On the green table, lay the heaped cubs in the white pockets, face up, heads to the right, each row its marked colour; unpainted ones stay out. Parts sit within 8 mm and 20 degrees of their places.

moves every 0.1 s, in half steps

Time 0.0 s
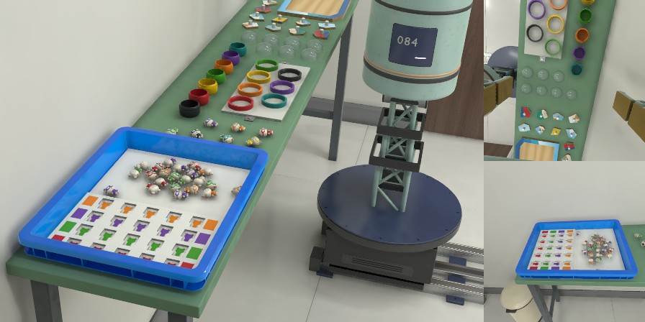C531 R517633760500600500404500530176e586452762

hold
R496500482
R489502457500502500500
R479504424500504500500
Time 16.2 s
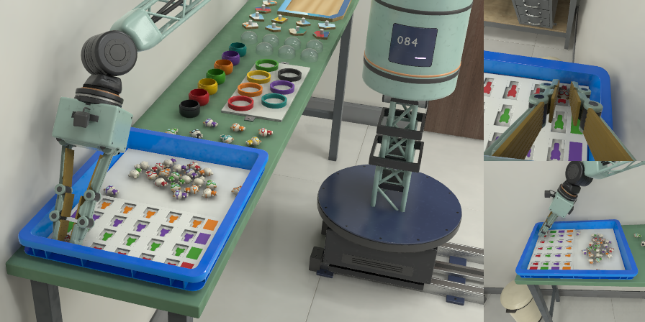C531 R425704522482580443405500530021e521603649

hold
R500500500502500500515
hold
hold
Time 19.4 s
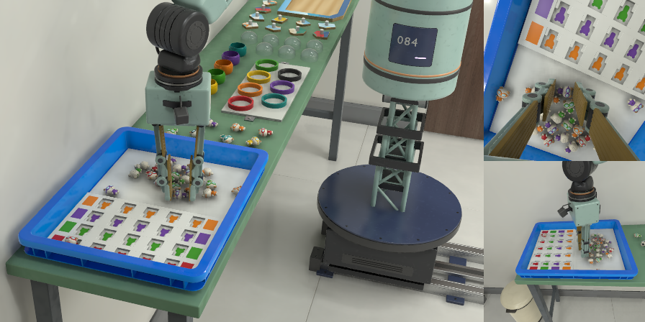C531 R474704561500600500400500502036e539563642

R500508500
R500502500500500500492
hold
hold
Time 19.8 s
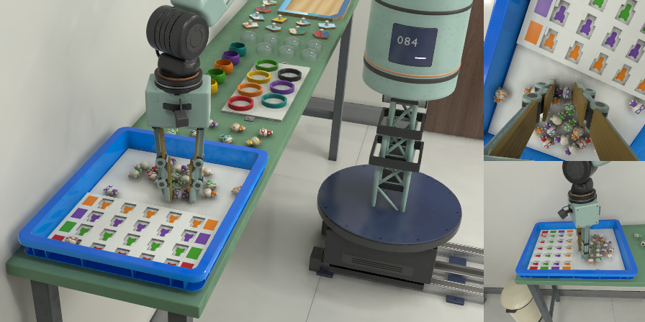C531 R474705561500600501400500502035e539564641

hold
R500496500
R500478500
R500460496500504500500
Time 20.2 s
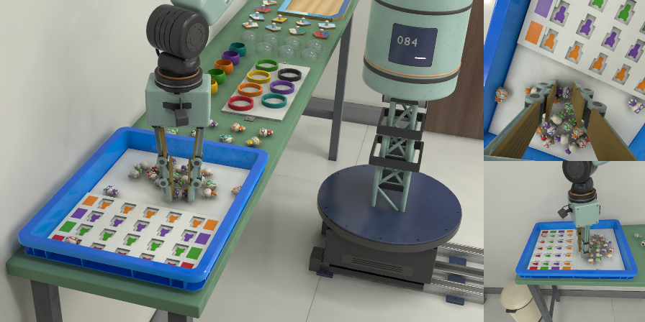C531 R474705562500600501400500502030e539563642

R502448480500532500500
R506454461500562500500
R506470451500578502500
R506486451498580502500
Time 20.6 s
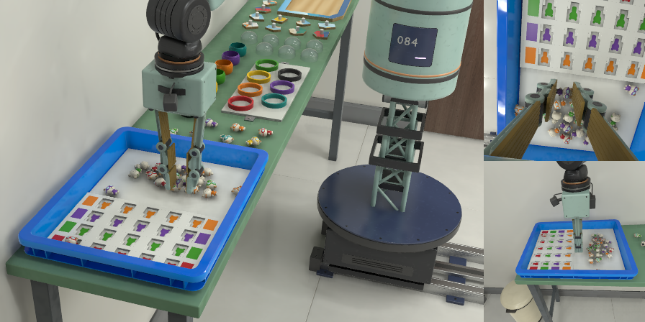C531 R475695555499600500407499537030e541562640

R504496451498580502500
R505500453496580502500
R507502453496580502500
R505504453496580502500
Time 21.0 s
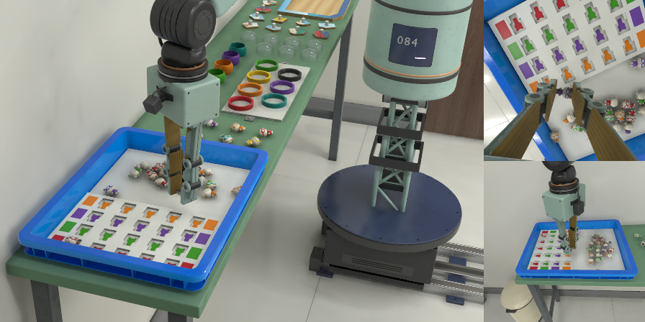C531 R476694547498600500437499577030e544570636

R505508453496580502500
R505514453494580503500
R506516449494582503500
R506520449494578503500
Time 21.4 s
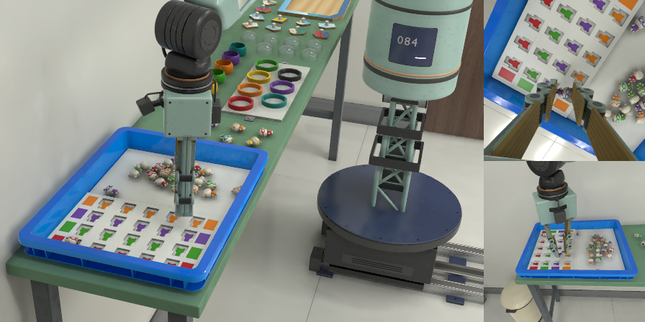C531 R477695536496600499497501600030e546584631

R503528459494560503500
R503524473494542503500
R500514484496520500500
R499508494498506500500
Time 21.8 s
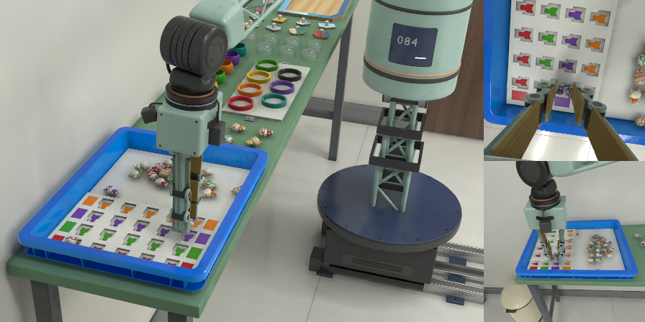C531 R478700530495600498530503595030e547598628

hold
hold
R500510498
R502520498
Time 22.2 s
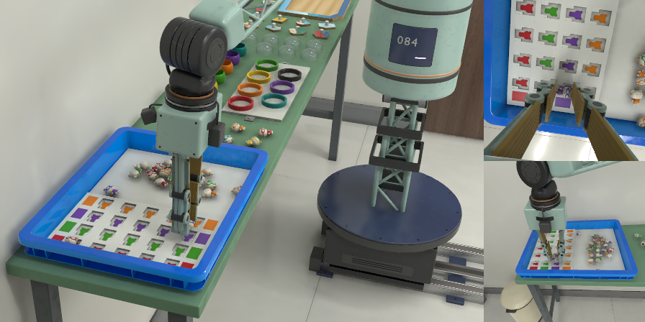C531 R478700530495600498530504595030e547597628

R502522498
R500516500
R500508500
R500504500500500500507
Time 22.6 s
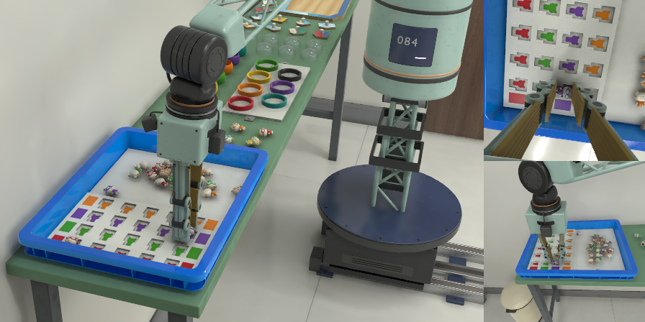C531 R478704529494600498530504595030e547600628

hold
hold
hold
R500496500
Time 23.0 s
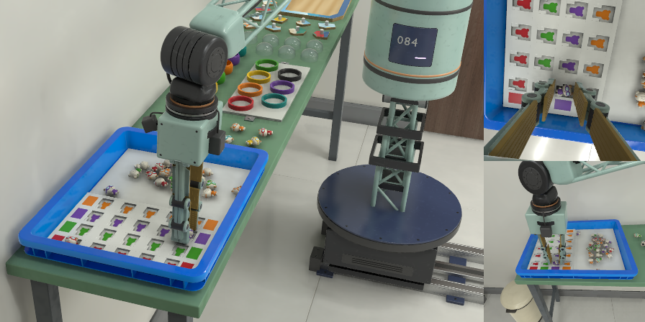C531 R478704529494600498530504595037e547600628

R500478500
R493460505
R466452532502504502500
R433460560502508504494
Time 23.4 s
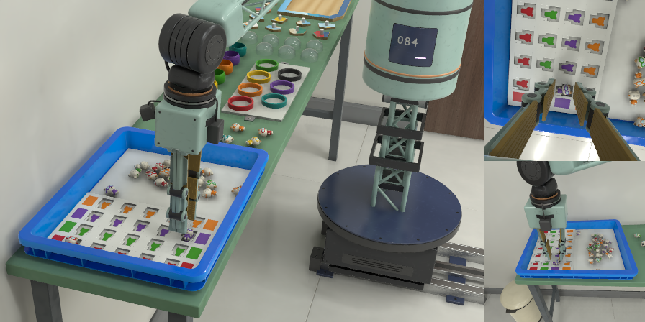C531 R475698531494600498531504595037e546594629

R411474581504510504500
R405486586504512504500
R405500586504514504500
R406502588505514505500
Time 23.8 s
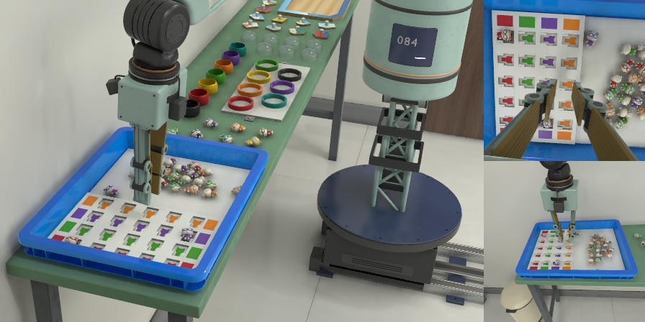C531 R457694548491600501538502592031e536586638

R403510586507512507500
R413520579507512505500
R431526562505508505500
R451524544502506504500
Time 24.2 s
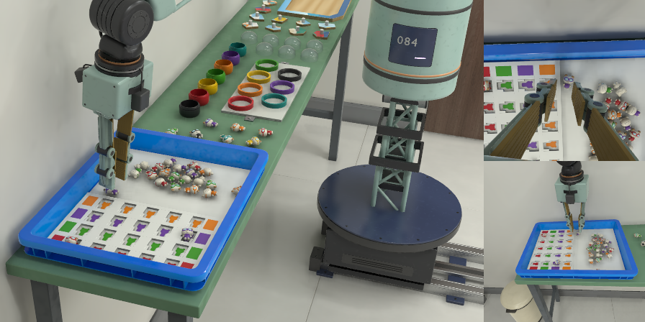C531 R438697565489599505546501589031e527590645

R478516521502502504500
R493510505
hold
R500498498
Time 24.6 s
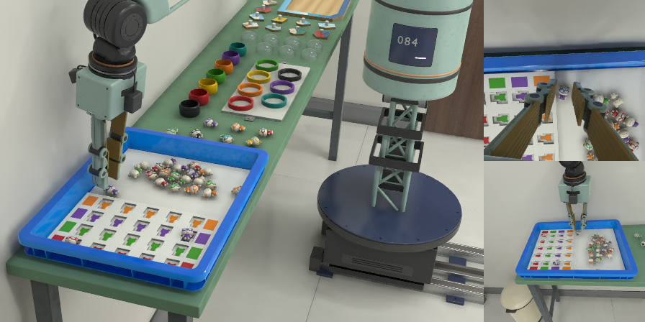C531 R436699567488599506546501589031e526592646

hold
hold
R500508502500510500500
R500518504500520500500
